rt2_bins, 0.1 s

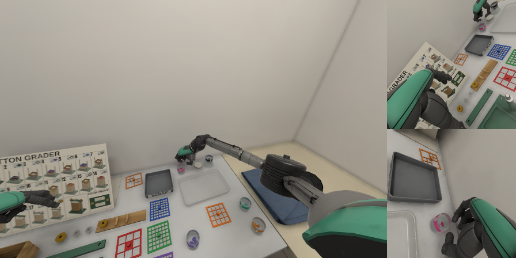R 635 -214 79, 8 -8 -99, 69 72 0, 12, tips 17 28 106, 17 66 108, 6 43 74, -10 40 66, -22 40 59. L 403 270 250, 1 0 -100, -87 49 -1, 96, tips 15 12 123, 24 -105 124, 6 -106 125, -10 -40 66, -22 -39 60. Base. Camera 106 -35 617, 80 -35 -48, -39 -92 2

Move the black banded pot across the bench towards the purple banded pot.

0 117 118 137 131 132 128 224 128 128 128 128 128 128 128 128 128 128 128 128 128 128 128 128 128 128 128 128 128 0 128 128 128 128 128 128 128 128 128 128 128 128 128 128 128 128 128 128
